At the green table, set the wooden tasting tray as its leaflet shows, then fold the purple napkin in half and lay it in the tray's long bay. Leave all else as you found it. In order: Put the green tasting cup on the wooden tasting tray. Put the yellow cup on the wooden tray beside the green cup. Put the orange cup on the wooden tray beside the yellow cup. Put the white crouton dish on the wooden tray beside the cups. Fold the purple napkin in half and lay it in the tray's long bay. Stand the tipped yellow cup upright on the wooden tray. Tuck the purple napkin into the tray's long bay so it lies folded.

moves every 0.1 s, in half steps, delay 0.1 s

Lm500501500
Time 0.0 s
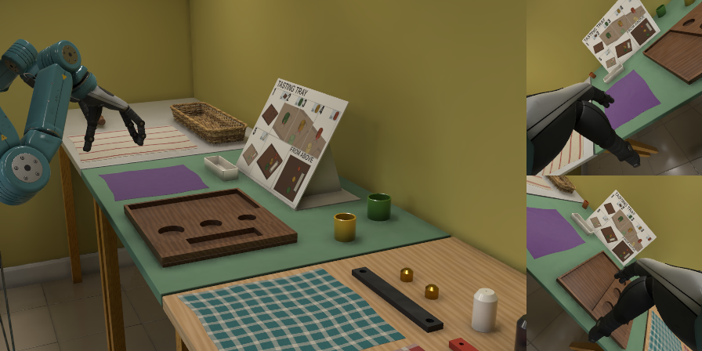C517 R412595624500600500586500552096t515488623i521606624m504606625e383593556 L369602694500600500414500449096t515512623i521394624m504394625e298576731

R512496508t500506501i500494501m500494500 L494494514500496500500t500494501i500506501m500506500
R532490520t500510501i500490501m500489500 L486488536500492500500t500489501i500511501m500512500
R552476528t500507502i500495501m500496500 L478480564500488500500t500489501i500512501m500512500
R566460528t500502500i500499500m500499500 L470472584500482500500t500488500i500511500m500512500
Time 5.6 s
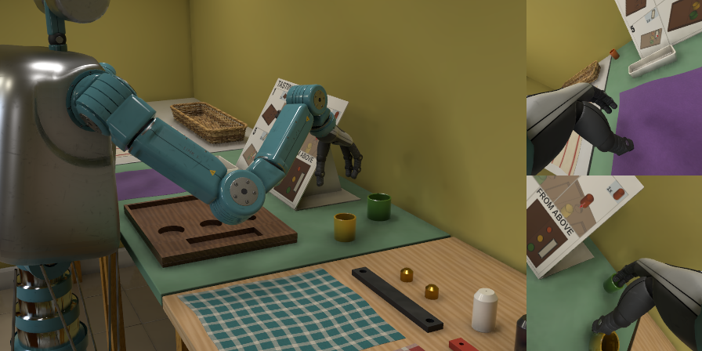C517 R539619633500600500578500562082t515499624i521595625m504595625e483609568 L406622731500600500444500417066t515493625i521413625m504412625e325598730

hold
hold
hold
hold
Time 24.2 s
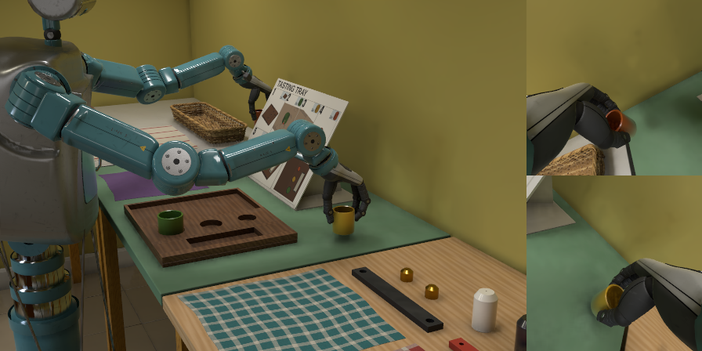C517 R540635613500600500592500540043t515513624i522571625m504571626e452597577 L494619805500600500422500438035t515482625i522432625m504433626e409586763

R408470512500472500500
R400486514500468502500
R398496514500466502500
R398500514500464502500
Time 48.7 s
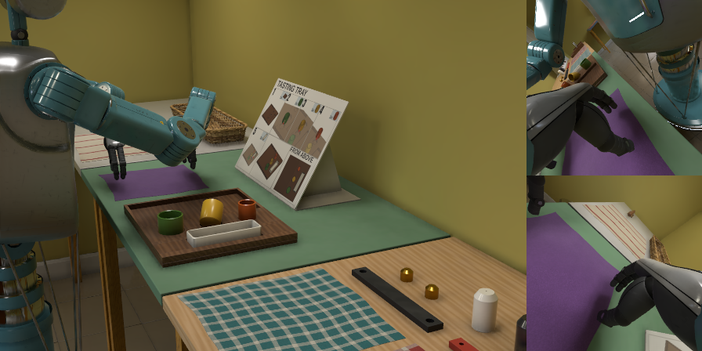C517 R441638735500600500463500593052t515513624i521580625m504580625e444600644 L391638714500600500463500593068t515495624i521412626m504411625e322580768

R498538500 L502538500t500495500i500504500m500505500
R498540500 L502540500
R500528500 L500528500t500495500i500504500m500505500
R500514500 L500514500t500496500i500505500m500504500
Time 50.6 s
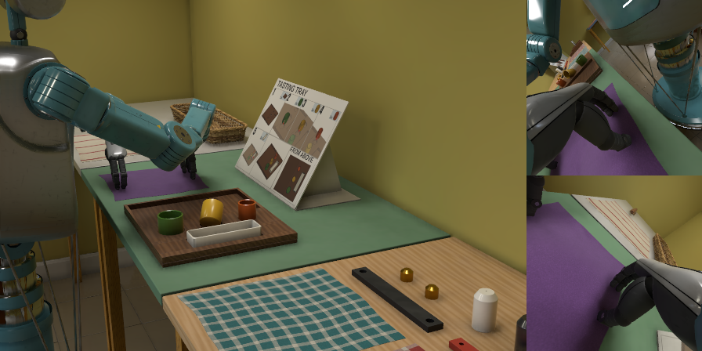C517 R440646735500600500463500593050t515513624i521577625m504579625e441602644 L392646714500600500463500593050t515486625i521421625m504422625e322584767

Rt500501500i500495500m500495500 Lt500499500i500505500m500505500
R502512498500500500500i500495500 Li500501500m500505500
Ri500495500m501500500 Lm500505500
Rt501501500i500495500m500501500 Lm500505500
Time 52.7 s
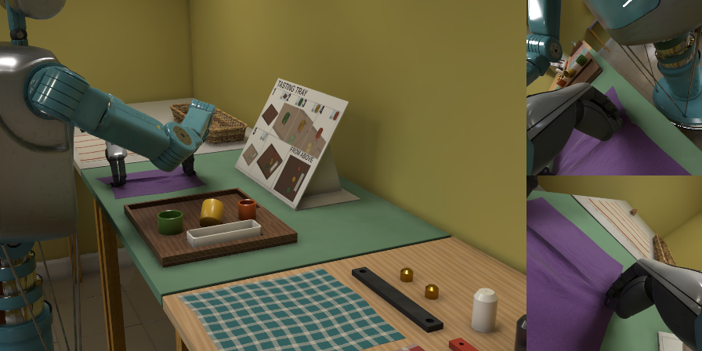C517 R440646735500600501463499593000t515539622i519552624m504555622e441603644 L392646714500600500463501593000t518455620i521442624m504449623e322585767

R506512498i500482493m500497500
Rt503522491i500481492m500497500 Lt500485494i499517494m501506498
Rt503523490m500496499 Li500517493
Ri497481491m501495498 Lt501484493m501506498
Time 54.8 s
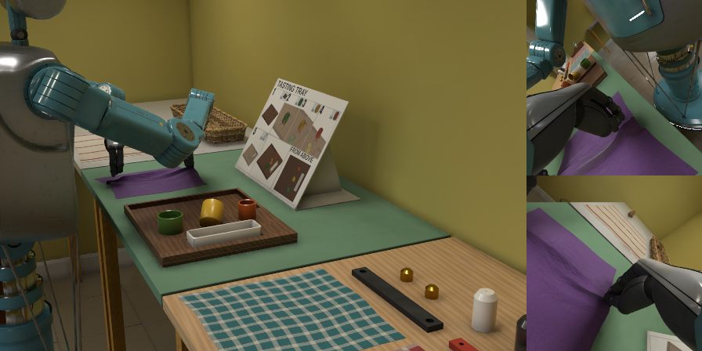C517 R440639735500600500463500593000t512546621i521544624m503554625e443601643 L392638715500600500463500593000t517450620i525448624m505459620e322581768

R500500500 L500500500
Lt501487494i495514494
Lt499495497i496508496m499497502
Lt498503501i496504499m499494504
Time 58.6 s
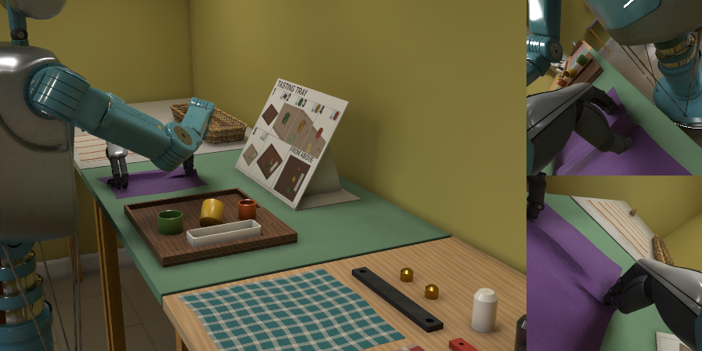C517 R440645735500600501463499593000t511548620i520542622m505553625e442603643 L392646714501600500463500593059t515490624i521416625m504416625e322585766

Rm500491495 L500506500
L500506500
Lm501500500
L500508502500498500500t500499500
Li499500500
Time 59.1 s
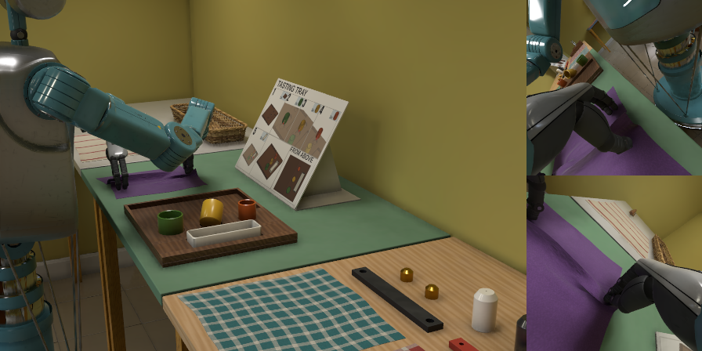C517 R440645735500600501463499593000t511548620i520541622m504553625e442603643 L393646714501600500463501593059t515490624i522417625m504417625e322585766

R500500500 L500508500500500500500
hold
Lt500499501
Lt500494500i500505500m500505500
hold
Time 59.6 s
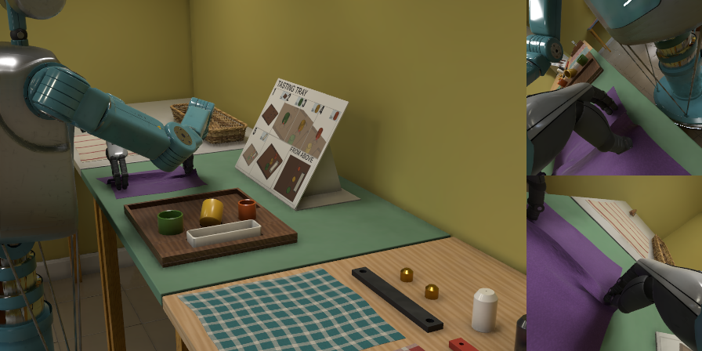C517 R440645735500600501463499593000t511548620i520541622m504553625e442603643 L393646714501600500463501593059t515491624i521417625m505417625e322585766

Lt500495500i500505500m500505500
L498510502t500495500m500505500
Lt500499500i500505500m500505500
Li500501500m500505500
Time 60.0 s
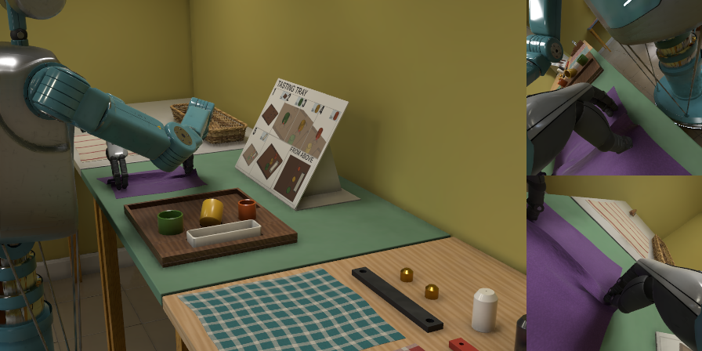C517 R440645735500600501463499593000t511548620i520541622m504553625e442603643 L393646714502600500463501593055t515491624i521419625m505424625e322585766

Lm500505500
Lm500505500
Lt500498500m500501500
Lt500487499i500507499m500504499
Lt501476497i499514498m500507498
Lt502468494i499519497m500511497
Lt502468494i500516497m500510498
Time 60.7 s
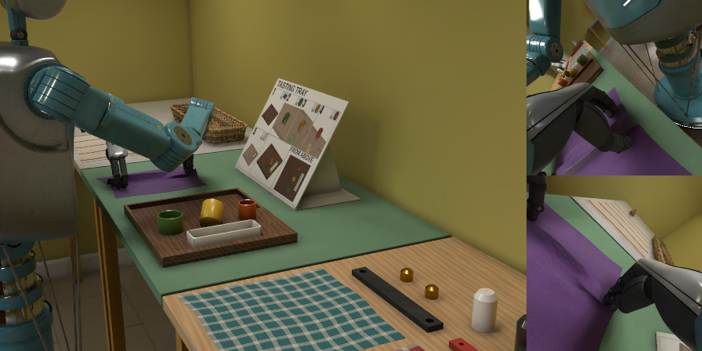C517 R440645735500600501463499593000t511548620i520541622m504553625e442603643 L392646715502600500463500593047t515488624i521425624m504427625e322585766

Lt502475494i500512498m500509499
Lt501487496i500511498m500509499
Lt501492498i500510498m500509499
Lt501493498i500511497m500508499
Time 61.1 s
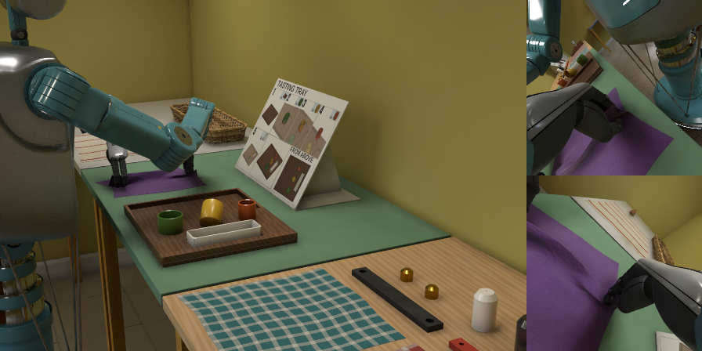C517 R440645735500600501463499593000t511548620i520541622m504553625e442603643 L393647714502600500463501593001t517456618i521440622m504440622e322585766

Lt501492498i500510497m500508499
Lt501490496i499511496m500508498
Lt501488496i499512496m500509498
Lt501488495m500509497
Lt501487495i500513495m501509497
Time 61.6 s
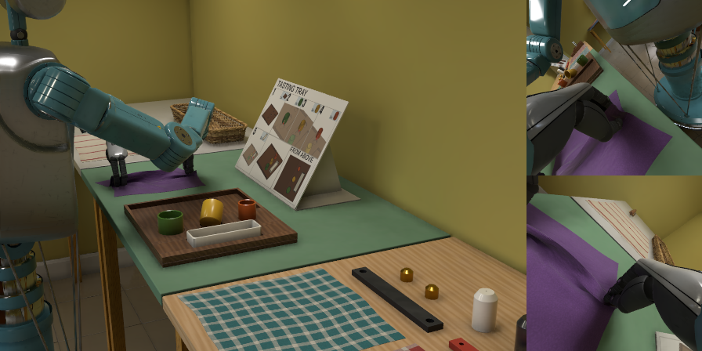C517 R440645735500600501463499593000t511548620i520541622m504553625e442603643 L393646714502600499463501593000t517456619i521443623m504444624e322585766

Lt501486494i499514495m501509497
hold
Lt501485494m500508497
Li500515494
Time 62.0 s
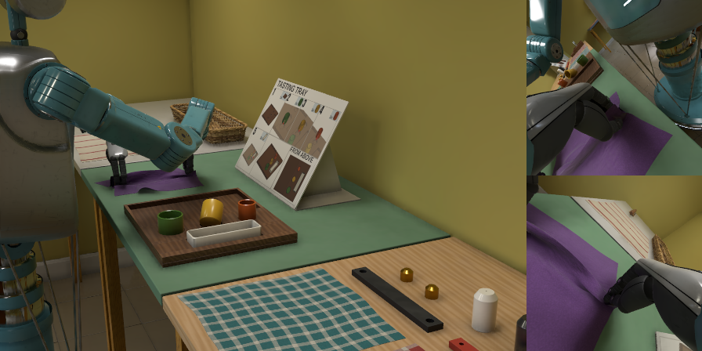C517 R440645735500600501463499593000t511548620i520541622m504553625e442603643 L392646714502600499463501593000t516456620i520444624m505448624e322585766

Lt502484493m500508496
Lt502483493i500516494
Lm501508497
Li498516493
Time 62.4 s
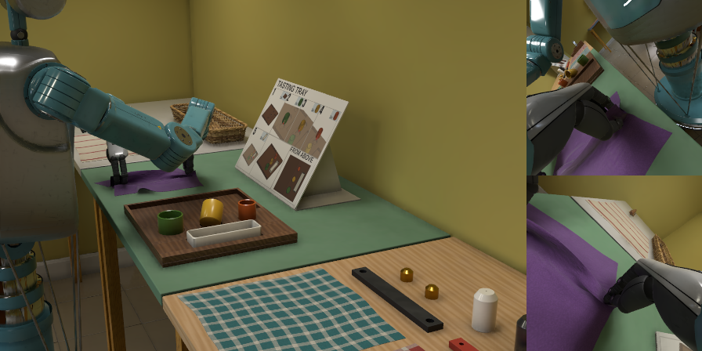C517 R440645735500600501463499593000t511548620i520541622m504553625e442603643 L393646714502600499463501593000t517456621i522444624m504449624e322585766

Lt501483492i497516493m501508497
Lt501482492i497517493m500508496
hold
Lm500508496
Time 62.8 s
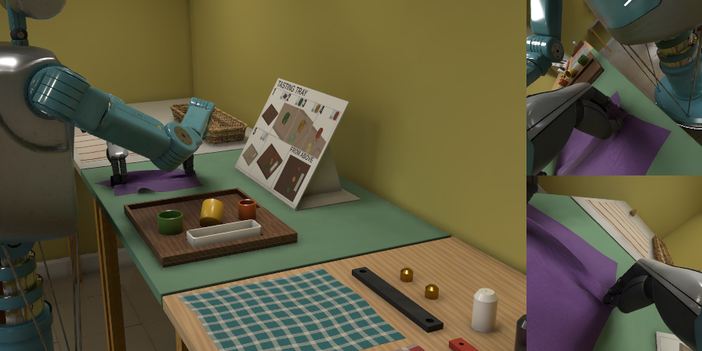C517 R440645735500600501463499593000t511548620i520541622m504553625e442603643 L393646714502600499463501593000t517456621i523445625m504450624e322585766

Lt501481491i496517492m501508496
Lm501508496
hold
Li500518492
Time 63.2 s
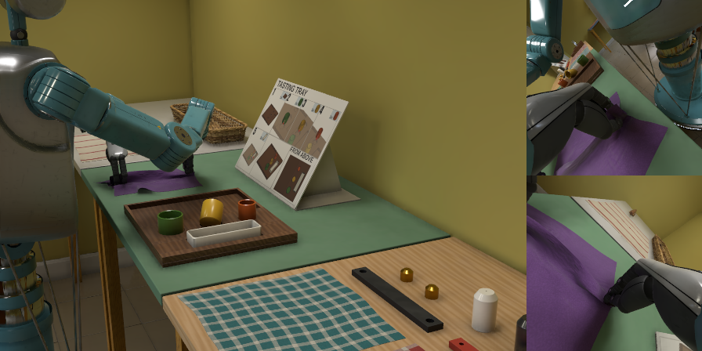C517 R440645735500600501463499593000t511548620i520541622m504553625e442603643 L392646714501600499463501593000t516455621i520445625m504451624e322585766

hold
R500498500 L502508502
R500494500 L500504502
R500486500 L500496502
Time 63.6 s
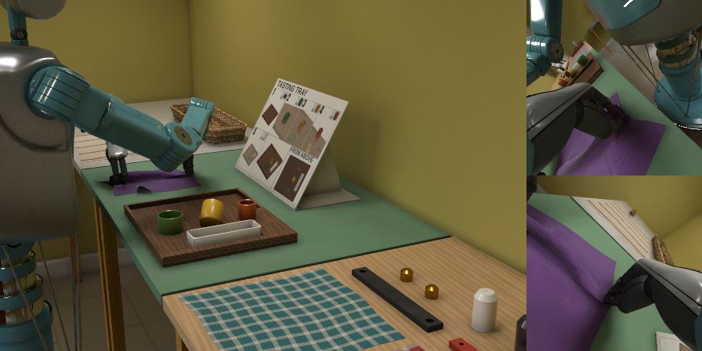C517 R440645735500600501463499593000t511548620i520541622m504553625e442603643 L392646714501600499463501593000t516455621i521445625m503452624e322585766

R500476500 L502482502
R500468500 L502470502
R498462500 L500462500
R498468500 L500468500
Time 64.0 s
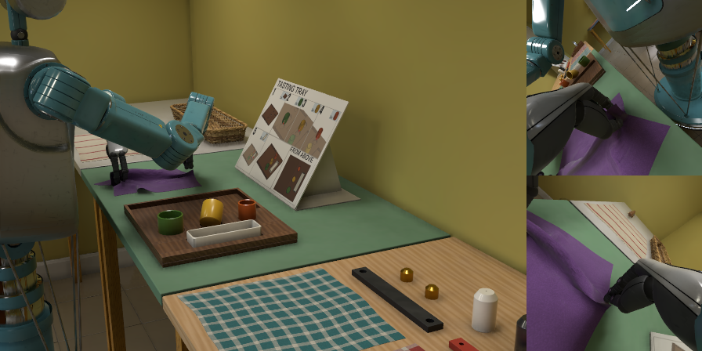C517 R440639735500600501463499593000t511548620i520541622m504553625e443601644 L393642714501600500463501593000t516455621i521445625m503452624e322583767

Ri498489493
R500498500t505511495i500495497m501493497 L502496500
Rt504504498i501500500m500496498
Rt502496502i501506503m500499500
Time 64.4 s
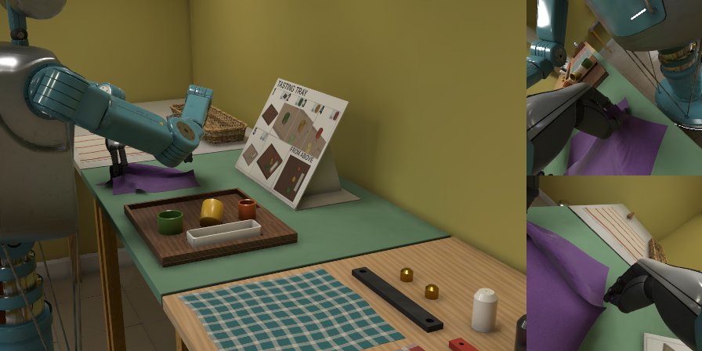C517 R440636735500600501463499593000t512549620i521541622m504553625e443600644 L393638714501600500463501593000t516455621i521445625m503452624e322582767

Rt501493502i500507503m499500500
Rt501491502i501506502m500502500
R500500500t501482503i502515504m499511501
Rt501471503i503528504m500518501
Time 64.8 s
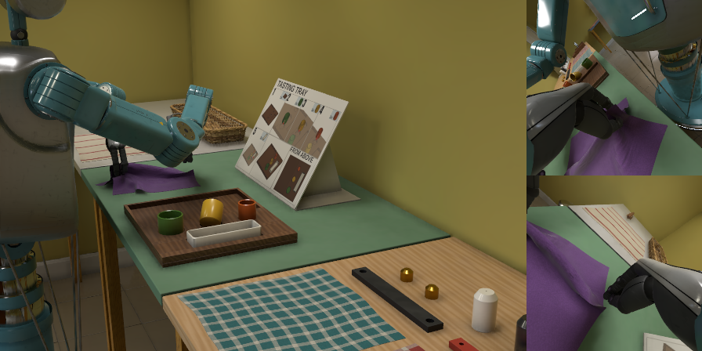C517 R440636735500600501463499593000t512546621i523546624m503555626e443600644 L393638714501600500463501593000t516455621i521445625m503452624e322582767

Rt501472502i502532502m501519500
Rt501482500i499522500m501517499
Ri498513498
Rt501497500i498505498
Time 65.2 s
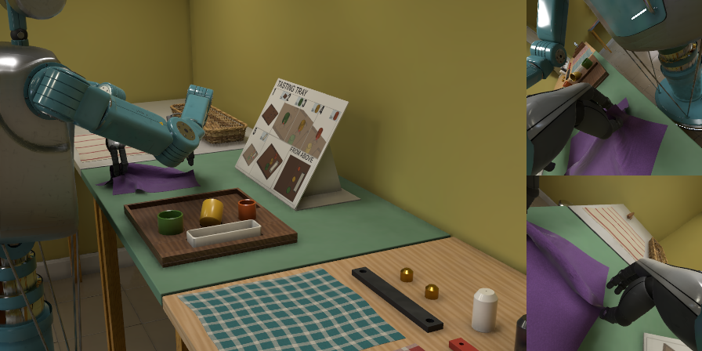C517 R439636735500600501463499593045t513516624i524576628m504576626e443600644 L393638714501600500463501593000t516455621i521445625m503452624e322582767

hold
Ri499500499
Rt501500500i499500499
Ri499500499m500499500
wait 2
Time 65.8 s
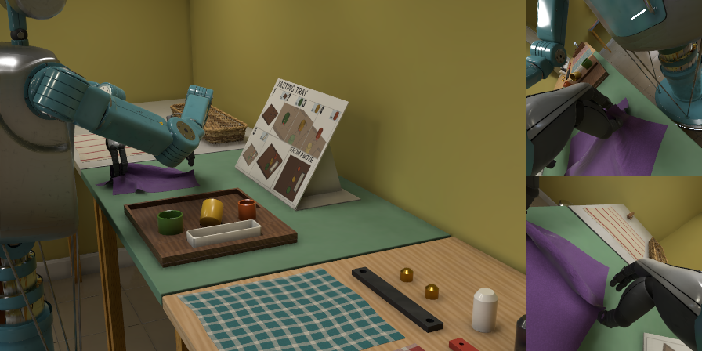C517 R440636735500600501463499593052t514513624i522580625m504581626e443600644 L393638714501600500463501593000t516455621i521445625m503452624e322582767

R492512498 L500516500
R486526498 L500532498
R484536496 L500534498
R484536496500500502500 L500524500
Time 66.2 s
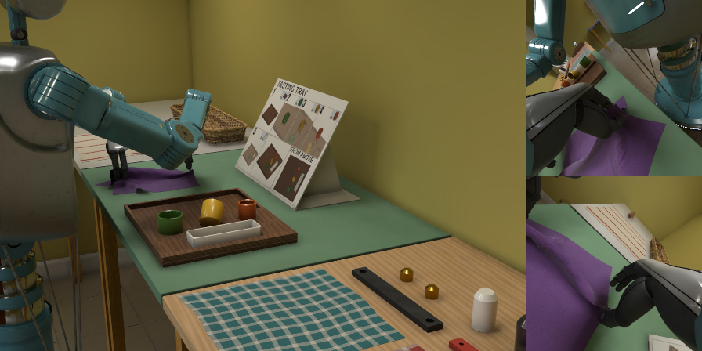C517 R438640735500600501463499593052t515513624i521580625m504580626e443602643 L393643714501600499463501593000t516455621i521445625m503452624e322584767

R490530498 L500512500
R496522500 L500504500
R500512500
hold
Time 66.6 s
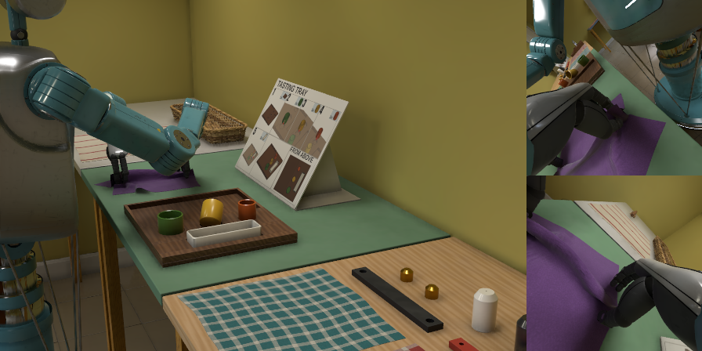C517 R436645734499600501463499593052t515513624i521580625m504580626e441605642 L393645714501600500463501593000t516455621i521445625m503452624e322585766

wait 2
R500502500
R500504500
R500506500
R500508500
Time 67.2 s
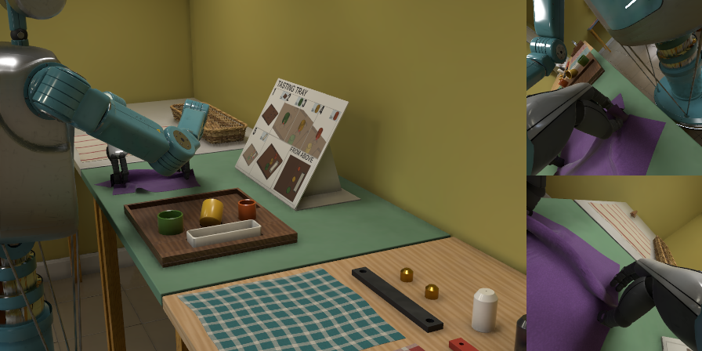C517 R436646734499600501463499593052t515513624i521580625m504580626e441605642 L393645714501600500463501593000t516455621i521445625m503452624e322585766

R500510500
Rt501501501
Rm501501500
hold
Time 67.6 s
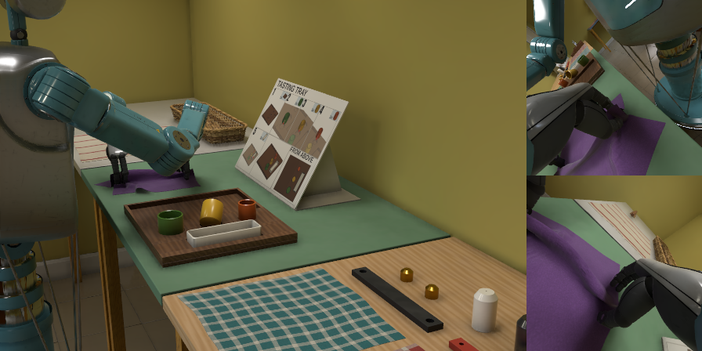C517 R436646735499600501463499593053t515512624i521580625m504580625e441605642 L393645714501600500463501593000t516455621i521445625m503452624e322585766

hold
R500512498t501505500i500495500m500495500
hold
Ri500495500m500495500
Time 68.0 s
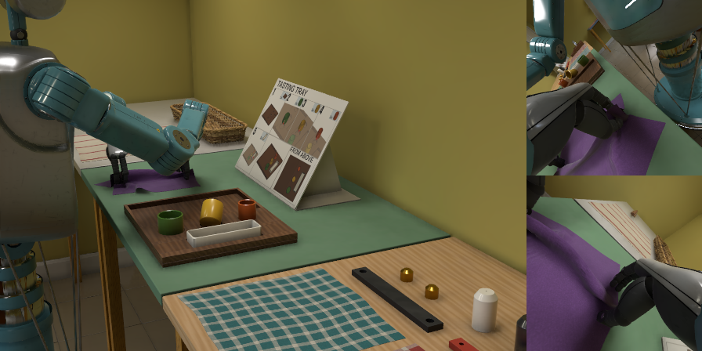C517 R436646735500600501463499593051t515513625i521578625m505578625e441605643 L393645714501600500463501593000t516455621i521445625m503452624e322585766

Ri500495500m500495500
Ri500495500m500495500
Rt500501500i500495500m500495500
Ri500495500m500494500
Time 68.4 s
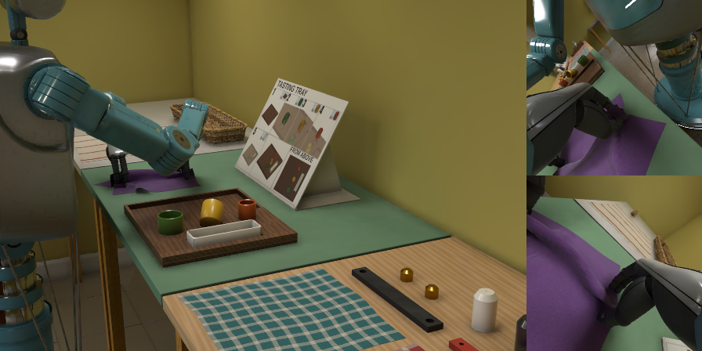C517 R436646735500600501463499593046t515513625i521572625m504575626e441605643 L393645714501600500463501593000t516455621i521445625m503452624e322585766

Ri500495500m500494500
Ri500495500m500499500
R502514496i500495500
Ri500495500
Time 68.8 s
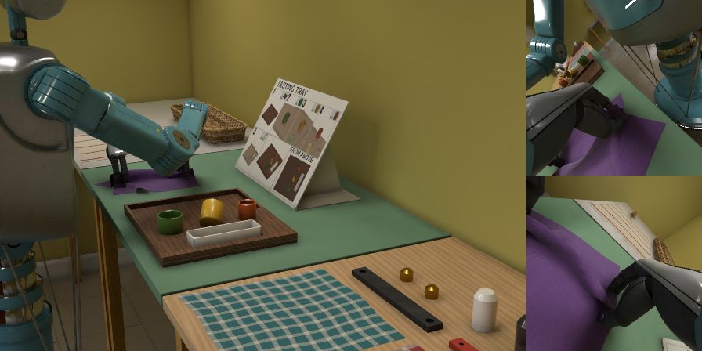C517 R436646735500600502463498593042t514512624i521565625m504573626e441605642 L393645714501600500463501593000t516455621i521445625m503452624e322585766

Ri500495500
Ri500495500
Ri500495500
Ri500494500
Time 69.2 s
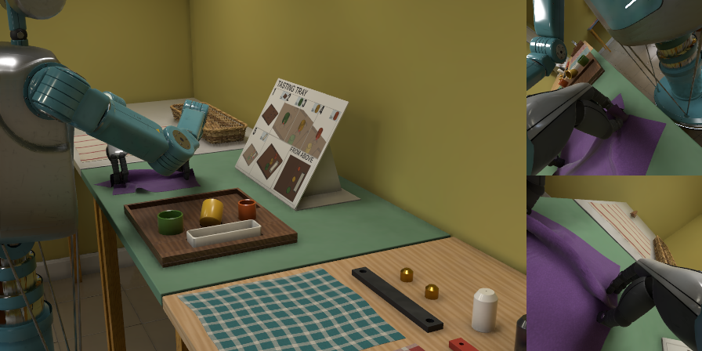C517 R436646735500600501463499593040t514512624i521559626m504574626e441605642 L393645714501600500463501593000t516455621i521445625m503452624e322585766

Ri500494500
Rt501508499i499495498m500497499
Rt502520497i499489495m500493498
Rt502530494i498482492m500490497
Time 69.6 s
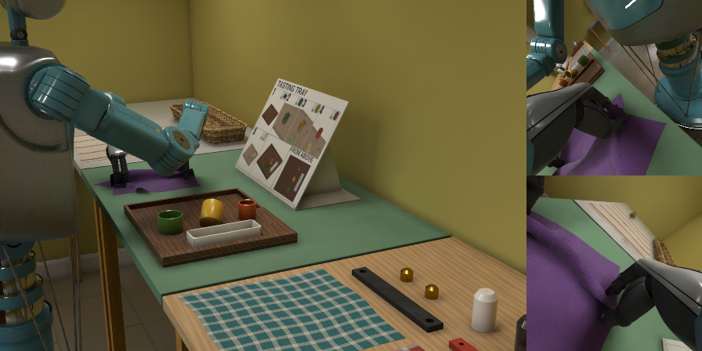C517 R436646735499600502463498593035t515514624i521556626m504571625e440605642 L393645714501600500463501593000t516455621i521445625m503452624e322585766

Rt503531493i499484493m500491498
Rt502527493i500489495m500493498
Rt502520494i499491497m500494499
Rt502520494i499490497m500495499
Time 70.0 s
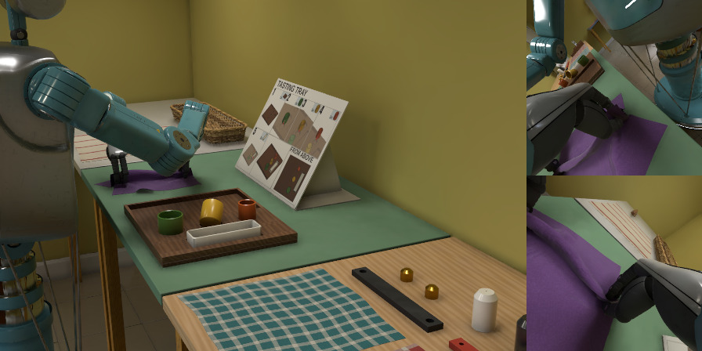C517 R436646734500600501463499593007t515530622i519543621m504560622e441605642 L393645714501600500463501593000t516455621i521445625m503452624e322585766

Rt502522493i500488496m500496500
Rt503524492i498487494m500495500
Rt503525491i498487493m500495499
Rt503527490m500494499
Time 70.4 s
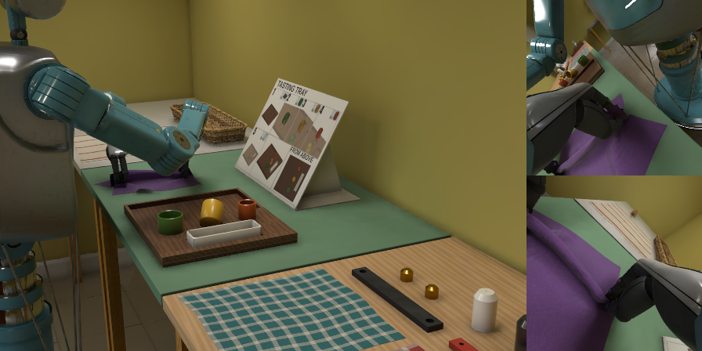C517 R436646734500600501463499593003t515530623i520541622m504553622e441605642 L393645714501600500463501593000t516455621i521445625m503452624e322585766

Rt503528490
hold
Rt503528490m500498500
Rt503528490m500498500
Rt503529490
hold
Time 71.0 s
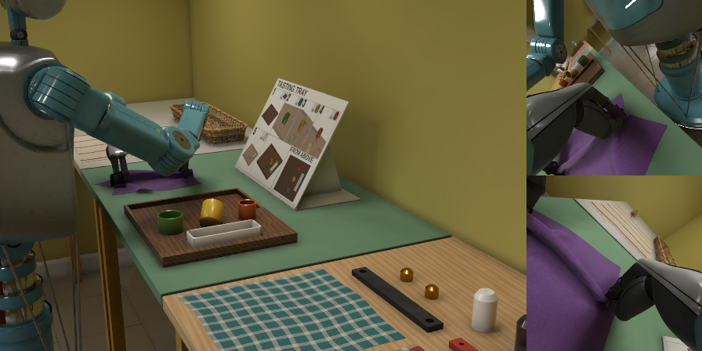C517 R436646734500600501463499593000t515532624i521543623m504549622e441605642 L393645714501600500463501593000t516455621i521445625m503452624e322585766

Rt503529489m500498499
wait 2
R498508502 L502496502
R498502502 L502490502
R498490502 L502480502
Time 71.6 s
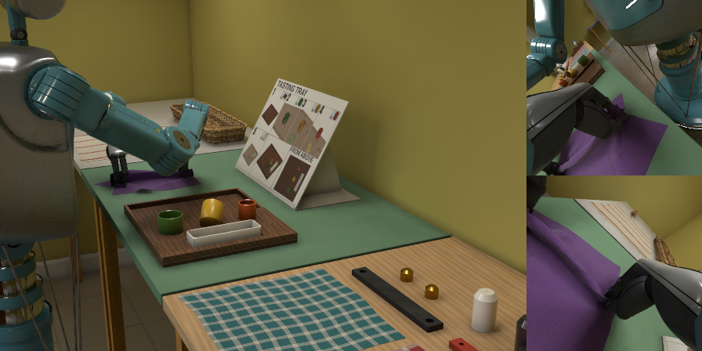C517 R436646734499600501463499593000t515533624i521544623m504548621e441605642 L393644714501600500463501593000t516455621i521445625m503452624e322585767

R498476500 L502472500
R498464500m500498500 L502464500
R498464498 L500464500
R500476500 L500478500
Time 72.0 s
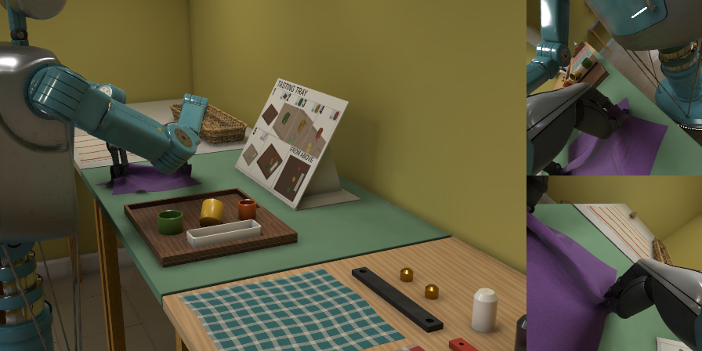C517 R435640734499600501463499593000t513535623i521544624m504547622e442603642 L393637714501600500463501593000t516455621i521445625m503452624e322582767

Rt505526489
L500500500
hold
hold
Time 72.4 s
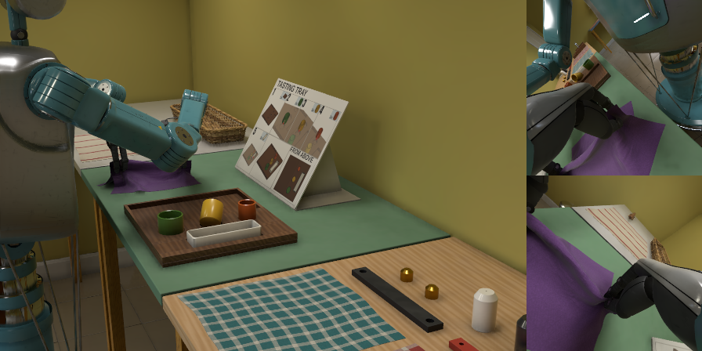C517 R436639734499600501463499593000t513535623i521545624m504547622e442603643 L393636714501600500463501593000t516455621i521445625m503452624e322582767

R504480502 L504480502e502486504
R508456502 L508458504e506476506
R512432504 L514436508e510470506
R516420506500502500500 L516422508500502500500e514468506
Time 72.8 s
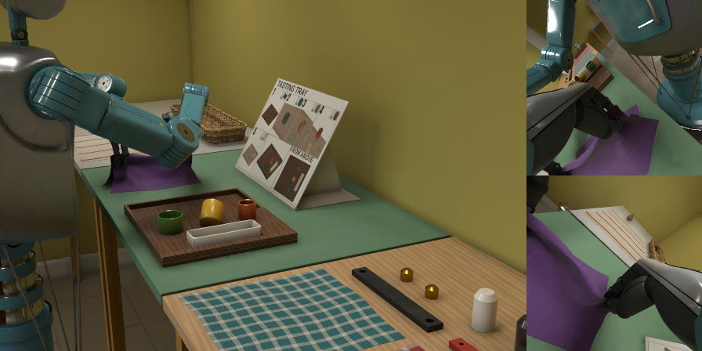C517 R437633735499600501463499593000t513535623i521545624m504547622e443601643 L394630715501600500463501593000t516455621i521445625m503452624e323579768

R518410506 L516414508e518464504
R520418500500502500500 L518420504498502500500e522470502
R526458478500502500500 L524462480e534486498
R532508452 L530510454500502500500
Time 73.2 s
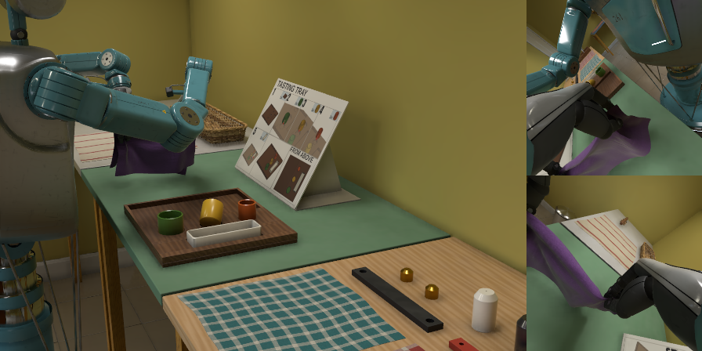C517 R441615735500600502464498593000t513535623i521545624m504547622e447592646 L398613716502600499464502593000t516455621i521445625m503452624e326572769

R534544438500502500500 L532542440
R530556436500502500500 L528558440500502500500
R526562440 L526564442
R526564442 L526566442
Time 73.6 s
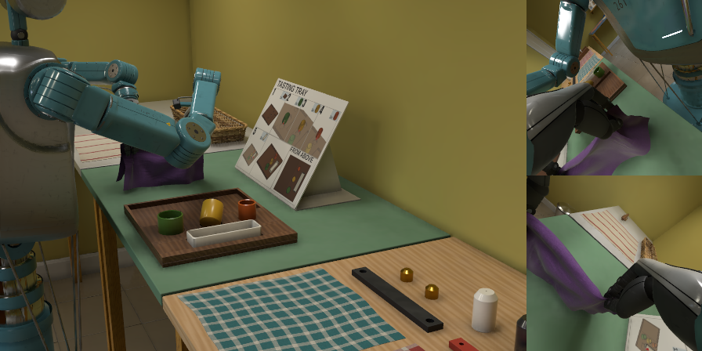C517 R447624722500600501466499594000t514535623i521545624m504547622e451599635 L404623704501600499465501594000t516455621i521445625m503452624e337576767

R526562438 L526564440
R528556436 L526558436
R530538430 L530540428e560522466
R534522422 L534522422e566512462
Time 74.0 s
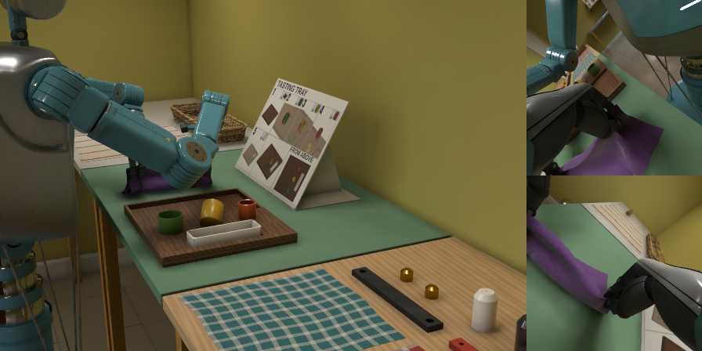C517 R453636709500600501465499594000t514535623i521545624m504547622e452606621 L410635690501600499465501594000t516455621i521445625m503452624e348584761

R536508418 L536510418e568508456
R536502418 L536504418
R536500418 L536500418
R536500416 L536500418
